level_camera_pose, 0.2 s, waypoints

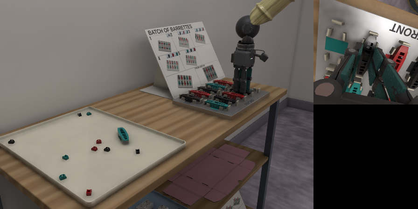R 335 362 1144, -1 100 0, -65 0 -76, 23. Base. Camera 411, 0 35 93, 100 1 0
R584590536499600500435500424023 B500500500

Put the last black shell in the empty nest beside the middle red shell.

R584591536499600500435500424040
